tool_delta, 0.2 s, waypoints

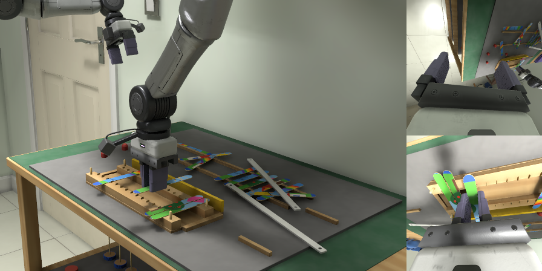R -96 417 1028, 0 100 0, -64 0 77, 17. L -250 256 1704, 26 92 -31, 58 -40 -71, 94. Base. Camera 492, 0 29 96, 100 -1 0

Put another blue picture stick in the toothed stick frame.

R502499513500500498497 L500500500 B500500500
